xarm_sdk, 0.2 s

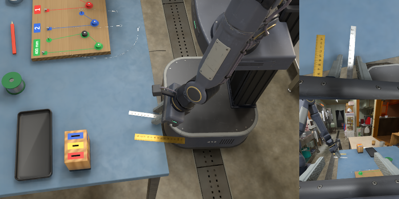R 448 -111 301, -1 100 -7, 100 2 5, 110. L 329 408 15, 46 -7 -88, -16 -99 -1, 29. Camera 397 839 942, -5 -46 -88, -100 4 3
right.set_servo_cartesian([448.3, -111.1, 300.7, 147.0, -85.2, 123.8])
right.set_gripper_position(850)
left.set_servo_cartesian([329.3, 408.4, 15.4, -179.7, -28.0, -9.5])
left.set_gripper_position(220)

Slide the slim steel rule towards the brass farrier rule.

right.set_servo_cartesian([448.3, -112.4, 300.7, 146.2, -85.2, 124.7])
left.set_servo_cartesian([319.2, 406.5, 16.6, -180.0, -28.9, -9.9])
left.set_gripper_position(231)
